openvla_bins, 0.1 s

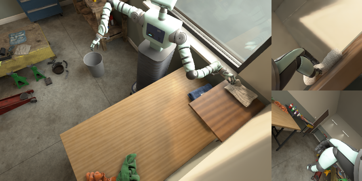R -396 -404 1411, -24 68 69, -59 46 -66, 46, tips 12 10 105, 18 69 105, 3 69 105. L 816 -58 1224, 42 90 12, -29 1 96, 5, tips 6 -26 104, 16 -41 105, 4 -46 108. Base. Camera 1342, 3 -48 -88

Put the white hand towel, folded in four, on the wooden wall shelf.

128 128 128 128 128 128 147 128 128 128 128 128 128 128 128 128 128 128 128 128 128 128 93 128 134 129 128 122 128 128 124 128 128 128 128
